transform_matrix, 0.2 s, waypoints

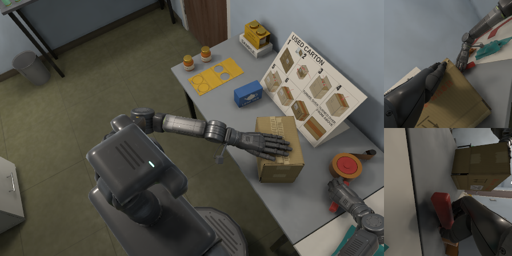R 564 -290 28, 71 14 -70, -19 98 0, 31, tips 15 23 125, 21 68 126, 4 69 125, -13 70 122, -28 70 109. L 423 -9 143, 27 -37 -89, -52 72 -46, 29, tips 51 -105 74, 27 -144 97, 4 -154 102, -18 -146 96, -40 -122 86. Base. Camera 36 -223 1123, 25 45 -86, 73 -67 -14
right matrix: -0.682 -0.193 0.705 0.564 -0.132 0.981 0.141 -0.290 -0.719 0.003 -0.695 0.028; gripper: 0.031; thumb: 0.015 0.023 0.125; index: 0.021 0.068 0.126; middle: 0.004 0.069 0.125; ring: -0.013 0.070 0.122; little: -0.028 0.070 0.109
left matrix: -0.811 -0.519 0.270 0.423 -0.585 0.721 -0.372 -0.009 -0.002 -0.460 -0.888 0.143; gripper: 0.029; thumb: 0.051 -0.105 0.074; index: 0.027 -0.144 0.097; middle: 0.004 -0.154 0.102; ring: -0.018 -0.146 0.096; little: -0.040 -0.122 0.086
base: 0.000 0.000 0.000

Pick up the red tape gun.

right matrix: -0.683 -0.193 0.705 0.565 -0.132 0.981 0.140 -0.290 -0.718 0.003 -0.696 0.028; gripper: 0.022; thumb: 0.015 0.028 0.125; index: 0.021 0.062 0.126; middle: 0.004 0.064 0.125; ring: -0.013 0.064 0.122; little: -0.028 0.065 0.109
left matrix: -0.811 -0.525 0.259 0.422 -0.585 0.729 -0.356 -0.007 -0.002 -0.440 -0.898 0.136; gripper: 0.027; thumb: 0.051 -0.104 0.075; index: 0.027 -0.142 0.099; middle: 0.005 -0.152 0.104; ring: -0.018 -0.145 0.096; little: -0.040 -0.123 0.085
